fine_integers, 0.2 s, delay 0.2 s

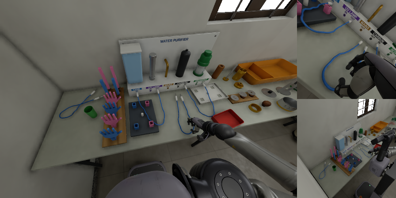R 296 -306 36, 0 21 -98, 100 -1 0, 14, tips 14 20 90, 14 58 91, 5 36 62, -9 34 55. Base. Head -11 53. Camera 122 -17 624, 59 -11 -80, -19 -98 0
29556,-30593,3555,-21117,-20991,-2247,1436,1414,2048,9042,1442,5842,9144,516,3645,6232,-858,3375,5522,0,0,0,-1929,9242

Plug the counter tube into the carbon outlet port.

30736,-30561,5187,-21117,-21004,-2257,1461,1418,2041,9037,1420,5906,9142,518,3646,6243,-859,3367,5521,3,8,0,-1931,9242
